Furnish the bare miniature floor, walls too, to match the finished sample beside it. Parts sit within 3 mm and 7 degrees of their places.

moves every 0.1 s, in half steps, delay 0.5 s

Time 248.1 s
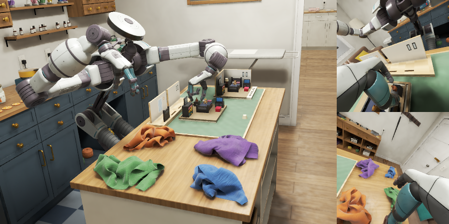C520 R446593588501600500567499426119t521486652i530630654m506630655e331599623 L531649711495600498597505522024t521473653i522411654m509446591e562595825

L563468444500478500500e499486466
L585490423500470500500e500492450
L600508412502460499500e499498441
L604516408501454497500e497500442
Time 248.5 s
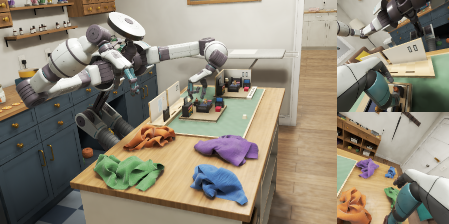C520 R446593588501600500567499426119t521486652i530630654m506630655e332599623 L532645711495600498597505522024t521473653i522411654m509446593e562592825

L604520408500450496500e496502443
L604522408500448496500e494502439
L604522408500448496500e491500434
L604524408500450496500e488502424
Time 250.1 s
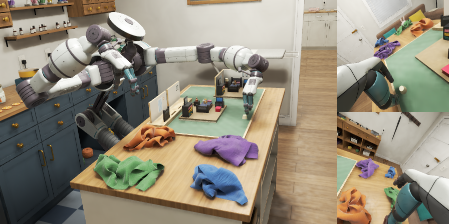C520 R446593588501600500567499426119t521486652i530630654m506630655e332600623 L594651655498600498542502591024t521473653i522411654m509446593e554595775

L488506507
L476514514
L478526514
L487536510
L495534503
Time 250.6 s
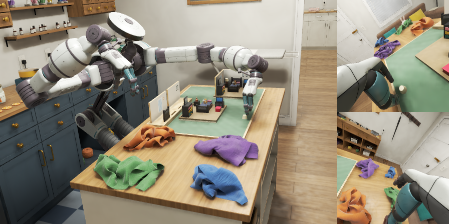C520 R446593588501600500567499426119t521486652i530630654m506630655e332600623 L594652655499600498542502591024t521473653i522411654m509446593e555595776

L497522499
L500508500
hold
L500504500t500499501
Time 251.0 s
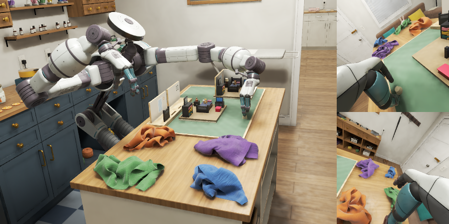C520 R446593589501600500567499426119t521486652i530630654m506630655e332600623 L591655657499600498542502591024t521473653i522411654m509446593e556596781

hold
Lt501499501
L500506500
hold
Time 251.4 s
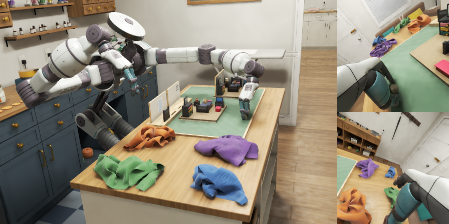C520 R446593588501600500567499426119t521486652i530630654m506630655e332600623 L590659658499600498542502591024t521473653i522411654m509446593e557598782

L500502500
L501498497
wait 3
Lt500497499i500501500
Lt500494499i501504500
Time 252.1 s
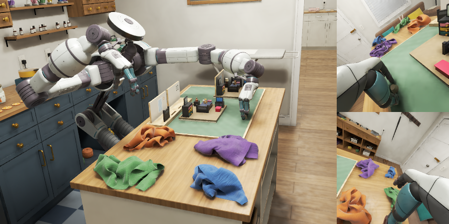C520 R446593589501600500567499426119t521486652i530630654m506630655e332600623 L590659658499600498542502591023t521472654i522411654m509446593e557598782

Lt500495500
Li500504500
Lt500497500i500504500
Lt500496500i500504500
Li500504500
Lt499496500i500504500
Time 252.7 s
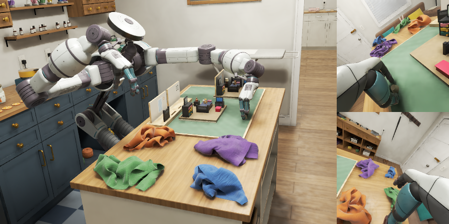C520 R446593589501600500567499426119t521486652i530630654m506630655e332600623 L590659658499600498542503591020t522469653i522412654m509446593e557598782

Lt499496500i500504500
Lt500496500i501504500
Lt500496500i500504500
Lt500499500i500501500
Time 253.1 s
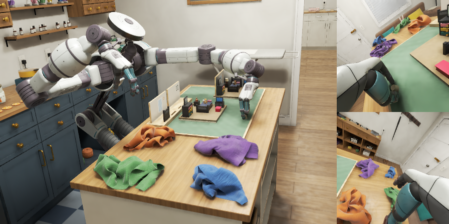C520 R446593588501600500567499426119t521486652i530630654m506630655e332600623 L590659658499600498542503591013t522465653i523417655m509446593e557598782

Lt500496499i500504499m500500499
Lt501493498i501507498m500501496
L498496501t501491497i501508497
L496478505t501490497i501509497m500500496e501478506
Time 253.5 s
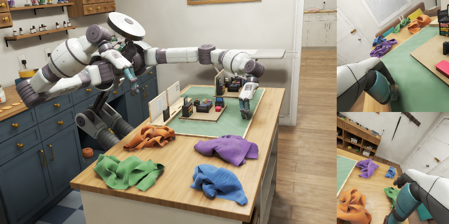C520 R446593588501600500567499426119t521486652i530630654m506630655e332600623 L590659658499600498542503591006t521461653i523422655m509446593e557598782

L491456512497500499500m500500496
L467440532492500498500i501509498m500500496
L443442557489498497500t501491498m500500496e523456615
L424448577484496495500e522456643
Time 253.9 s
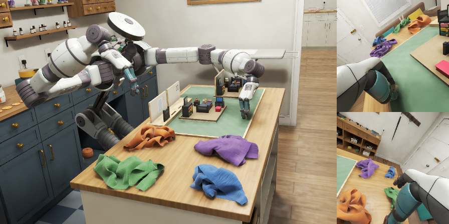C520 R446593588501600500567499426119t521486652i530630654m506630655e332600623 L590659658499600498542503591005t521459653i523423655m509446592e557598782

L413460587481496495500m500500496e514468657
L406470594478498494500e504476663
L400472597476498493500m500500497e493478660
L397472598474496494500m500499498e484480656
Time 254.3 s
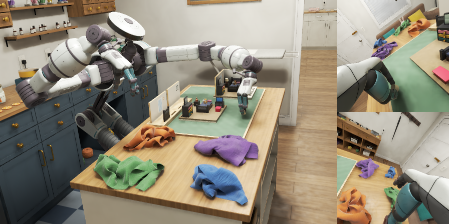C520 R446593588501600500567499426119t521486652i530630654m506630655e331599623 L587652660500600496542504591003t521459653i524423654m509447586e558593789

L393474600474496494500e472480648
L395476599476496495500e464474637
L398478596478498494500m500498498e458476626
L408488585482498496500e458480606
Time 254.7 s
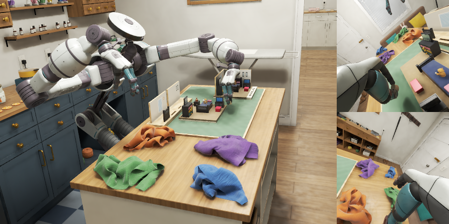C520 R446593589501600500567499426119t521486652i530630654m506630655e332600623 L570643677506598483540514591003t521459653i524423655m509446582e561585820

L418500575486498496500
L440518556492500498500
L460532538496500500500
L478534519
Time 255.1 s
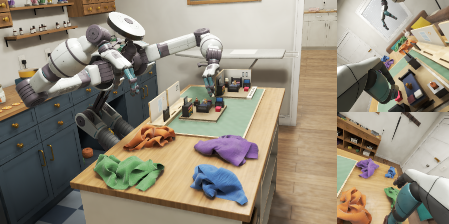C520 R446593589501600500567499426119t521486652i530630654m506630655e331600623 L549637697513593465538528588004t521459653i524423655m509445580e556578851

L490522508
L497512499
L499506498500500500500
hold
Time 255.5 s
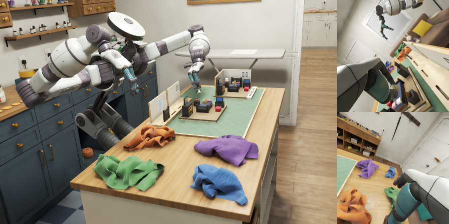C520 R445593589501600500567499426119t521486652i530630654m506630655e331599623 L532636713517588455538536585005t521459653i524423655m509444578e548576870

hold
hold
L502506499502502499500
L503512498
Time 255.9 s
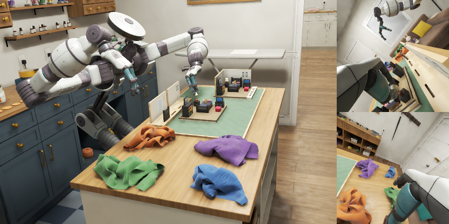C520 R446593588501600500567499426119t521486652i530630654m506630655e332599623 L530641716516588455538537585005t521459653i524423655m509444578e548580872

L503512496e503498494
L503510496e502494492
L503502494503500501500e504494491
L504498491505500502500e504484479
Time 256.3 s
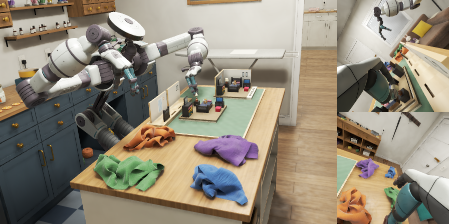C520 R446593589501600500567499426119t521486652i530630654m506630655e332599623 L530641715516588454538537585005t521459653i524423655m509444578e548580872

L505500488520500507500e509464458
L506500485532500512500e514456442
L506502485541500516500e517458431
L504502486544500517500
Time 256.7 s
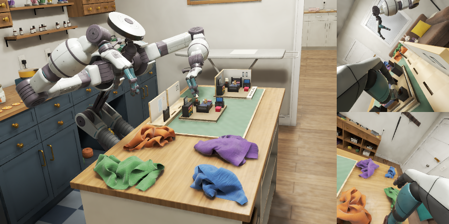C520 R446593589501600500567499426119t521486652i530630654m506630655e331599623 L530644715516588455538536585005t521459653i524423655m509444578e549579871

L505502488541500516500
L504504491535500513500
L502504495523500508500
hold
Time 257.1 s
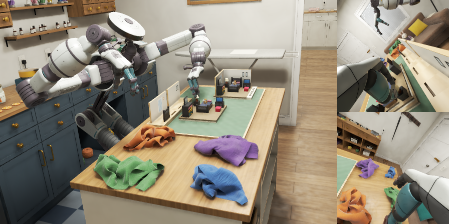C520 R446593589501600499567499426119t521486652i530630654m506630655e332599623 L531644713511595470536524590005t521459653i524423655m509444578e550573863

hold
hold
hold
Lt501495499i500504499
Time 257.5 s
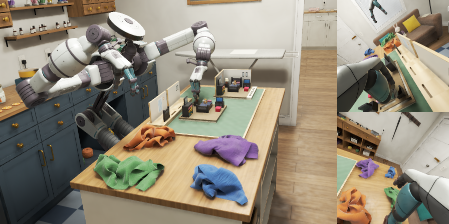C520 R446593588501600499567499426119t521486652i530630654m506630655e332599623 L531644712500600497535503594005t521459653i524423655m509444578e554568849

Lt501500500i500501500
L501502502t500501500i500499500
hold
Lt500501500i500499500
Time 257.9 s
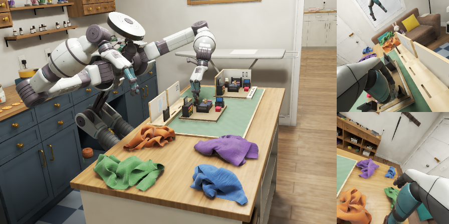C520 R446593589501600500567499426119t521486652i530630654m506630655e331599623 L531644712500600499535501594005t521459653i524423655m509444578e554567846

Lt500501500i500499500
Lt500505500i499495500m500500501
Lt501510500i499491500m500501506
Lt501508500i499493500m500503509
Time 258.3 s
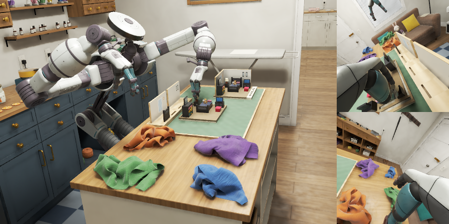C520 R446593588501600500567499426119t521486652i530630654m506630655e331599623 L531644712500600499535501594007t521460653i523422655m509444578e554567846

Li500497500m500502509
Lt500501500i500501500m500500508
Lm500500503
Lm500500503
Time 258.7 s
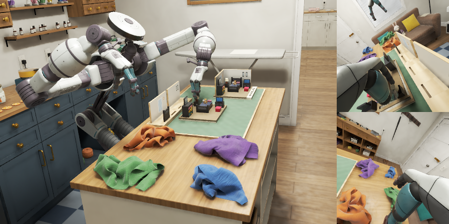C520 R446593588501600500567499426119t521486652i530630654m506630655e331599623 L531645712500600499535501594012t520463653i523419655m509444579e554567846

Lm500500503
hold
hold
L500488500
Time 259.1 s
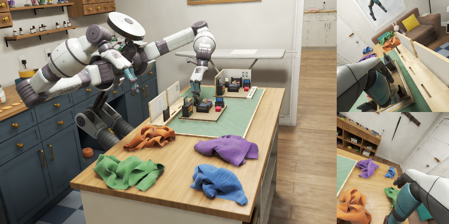C520 R446593588501600500567499426119t521486652i530630654m506630655e331599623 L531645712500600499535501594019t521470653i523414655m509446590e554567846

L500470500e494484501
L501464497500486500500e492482511
L500472496500462500500e488474511
L501484493500446500500e480448504
L500488491499442498500e476436495
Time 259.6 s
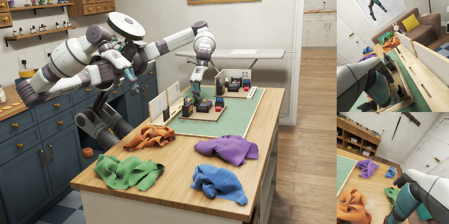C520 R446593588501600500567499426119t521486652i530630654m506630655e331599623 L531645712500600499535501594019t521470653i523414655m509446593e554567846

L500492491499442498500e487462493
L500496491500438500500e505502488
L501498490500436500500e518530479
L501496490499432498500e525544468
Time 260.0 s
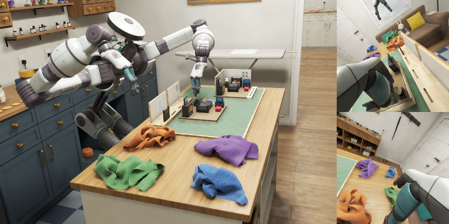C520 R446593588501600500567499426119t521486652i530630654m506630655e331599623 L531639712500600499523501597019t521470653i523415655m509446593e553564848

L501496490499428498500e520528450
L500494488499426498500
L499496487502426499500
L499496487502434499500e509496417
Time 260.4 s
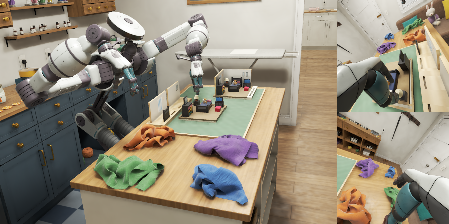C520 R445593588501600500567499426119t521486652i530630654m506630655e331599623 L531637710500600499480501598019t521470653i523415655m509446593e550557846

L500500488502446499500e508506424
L502502492502462499500e505504442
L501502497502478499500
L497502499502490499500
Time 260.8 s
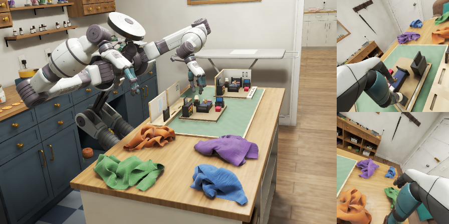C520 R446593589501600499567499426119t521486652i530630654m506630655e332600623 L532636708500600498435501576019t521470653i523415655m509446593e554562837

L499502498502496499500
hold
L500502500
hold
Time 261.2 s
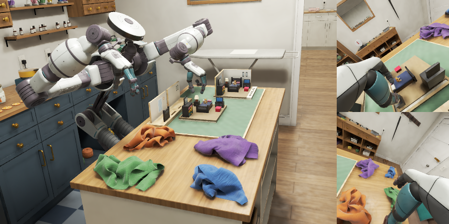C520 R446593588501600500567499426119t521486652i530630654m506630655e331599623 L532636705500600498410501544019t521470653i523415655m509446593e555561823

hold
hold
Lt500501500i500497500m499500501
Lt500511502i500485502m499501514
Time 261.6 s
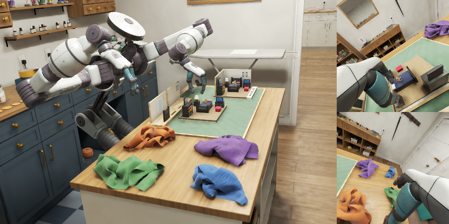C520 R446593588501600500567499426119t521486652i530630654m506630655e331599623 L532636705501600499408501540019t521470653i523415655m509446593e555561821

Lt500526502i503472502m498484541
Lt500538499i508465499m497447556
Lt501530498i508474498m499433546
Lt500521496i508484497m502446520
Li505492498m503472502
Lt500504499m502485499
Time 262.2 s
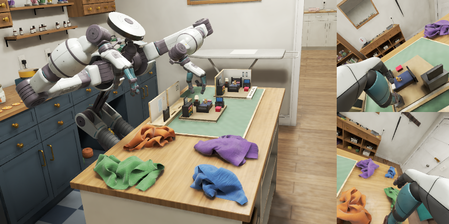C520 R446593588501600500567499426119t521486652i530630654m506630655e331599623 L532636705501600499408501540023t521472654i523410656m508447596e555561821

hold
hold
L499494498i500503501m500501500
L496486497t500496501i500507501m500505500
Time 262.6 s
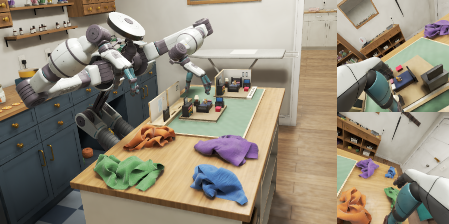C520 R446593588501600500567499426119t521486652i530630654m506630655e331599623 L532636705501600499408501540110t522510653i531374655m507385655e555561821

L491480496t500493501i500510501m500509500
L484480493t500490501i500511500m500511500
L477482488t500490500i500511500m500511500
L471484484t500490500i500511500m500511500e492480473
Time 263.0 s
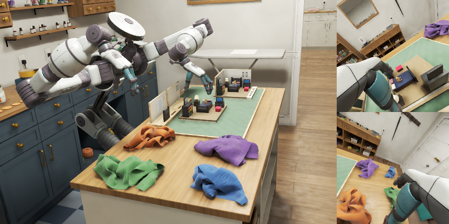C520 R446593588501600500567499426119t521486652i530630654m506630655e331599623 L532636705501600499408501540119t521514652i534370654m509370655e555561821

L464486481t500489500i500511500m500511500e490478465
L459488479t500489500i500511500m501511500e489480460
L452490476t500488500i500511500m501511500
L451490474t500489500i500511500m500511500
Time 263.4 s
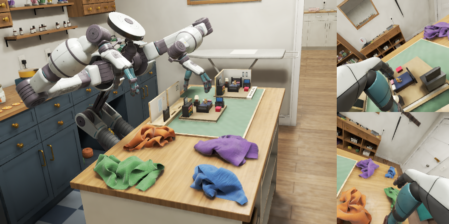C520 R446593589501600500567499426119t521486652i530630654m506630655e331599623 L530633704501600499408501540106t522507653i534381655m509379654e555559820

L450492475t500489500i500511500m500511500
L450490475t500490500i500511500m500511500
L450490475t500490500i500511500m500511500e483482448
L451490474t500491500i500511500m500511500e481480449
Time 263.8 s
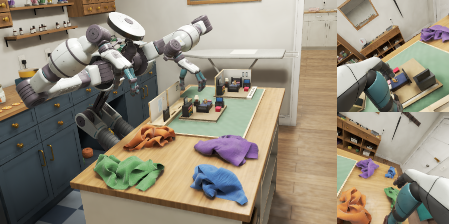C520 R446593588501600500567499426119t521486652i530630654m506630655e332600623 L523630701501600499408501540079t522493653i534395655m509392654e553555813

L449492474t500491500i500506500m500511500e481482449
L449492474t500490500i500506500m500505500
L450490475t500490500m500505500
L452490476t500499499i500504499m500502499
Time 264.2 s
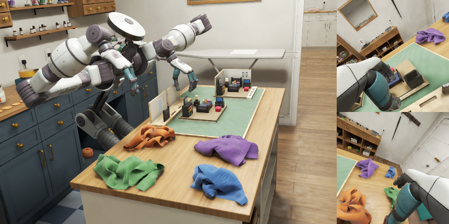C520 R446593588501600500567499426119t521486652i530630654m506630655e332600623 L512628696501600499408501540052t522480653i534409655m509406655e550552802

L451490474t500501500i500501500m500502500
L450490475t500499500m500501500e473484451
L450490475t500499500i499500500e472482454
L452490476t500494499i499503499m500502499e474486457
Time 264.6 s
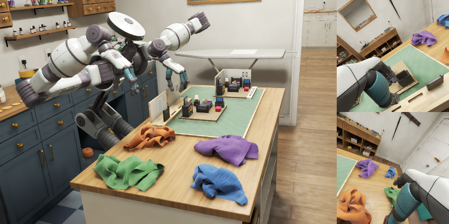C520 R446593588501600500567499426119t521486652i530630654m506630655e331599623 L501626690501600499408501540030t522469653i534419655m509419655e546548791

L458492478t500498500i500500499m500501500e476490461
L463494482i500501500m500501500
L466494484t500497500i500501500m500502500
L471494484t499500500i500499500m500499500
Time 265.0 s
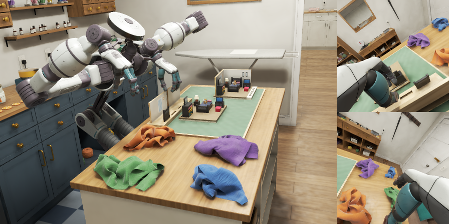C520 R446593589501600500567499426119t521486652i530630654m506630655e331599623 L491624685501600499408501540025t522466653i534422655m509421654e541546781

L474498487i500499500m500499500
L478500489t500501500
L484504493
L491508496
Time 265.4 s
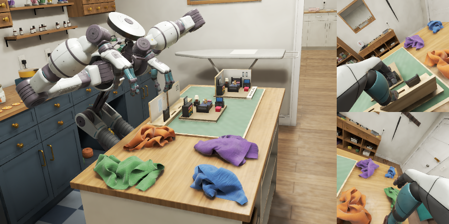C520 R446593588501600500567499426119t521486652i530630654m506630655e332599623 L482622681501600499408501540020t522463653i533423654m509422654e536543772

L496508497
hold
hold
hold
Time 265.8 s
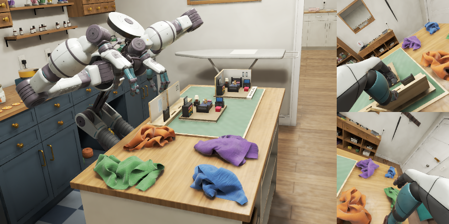C520 R446593588501600500567499426119t521486652i530630654m506630655e332599623 L476621677501600499408501540020t521462653i533422654m509422654e532542766

L498528497
L498556492e501522477
L499580494e506540469
L501582497e525580468
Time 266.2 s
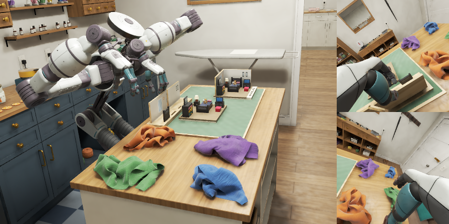C520 R446593588501600500567499426119t521486652i530630654m506630655e332599623 L475623677501600499408501540020t521462653i533422654m509422654e532543765

L500560500e529584475
L500530500e519558485
L500510500e512536493
Le511532496
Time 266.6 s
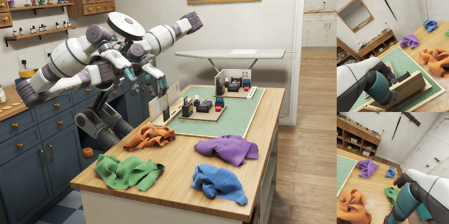C520 R446593589501600499567499426119t521486652i530630654m506630655e331599623 L475630676501600499408501540020t521462653i533422654m509422654e532545763

L500502500
hold
hold
hold
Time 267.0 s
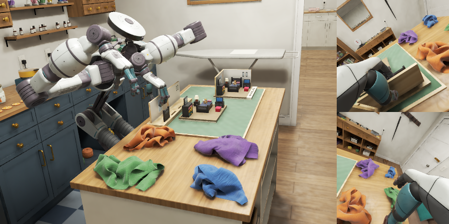C520 R446593588501600500567499426119t521486652i530630654m506630655e332599623 L475641676500600499408501540020t521462653i533422654m509422654e536559758

L500498500
L503496501
hold
hold
